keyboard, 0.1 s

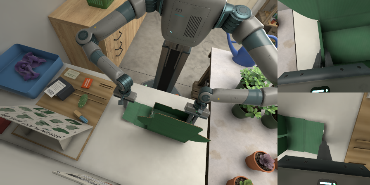R -42 838 416, -1 100 0, -94 -1 34, 0. L 357 852 281, -13 91 -39, -94 0 33, 10. Base. Camera 875, 5 85 53, 100 -5 0

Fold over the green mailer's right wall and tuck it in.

R> d4 r6 s1 k1 l4 L> x1
